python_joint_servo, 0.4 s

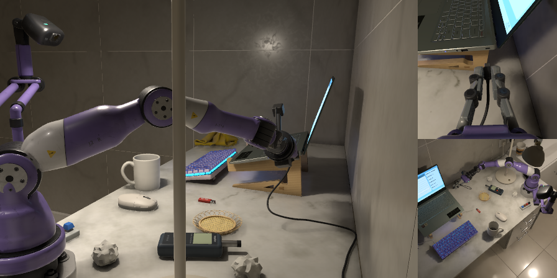R joints 3 62 52 -36 5 149, 598 120 139, 73 55 -40, 67 -70 25, 10. Camera 63 -537 356, 41 89 -21, 91 -42 1
arm.servo_j([0.055, 1.076, 0.902, -0.633, 0.092, 2.606])
arm.gripper.move(0.010)

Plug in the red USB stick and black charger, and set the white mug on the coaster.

arm.servo_j([0.040, 1.111, 0.839, -0.619, 0.104, 2.628])
arm.gripper.move(0.000)
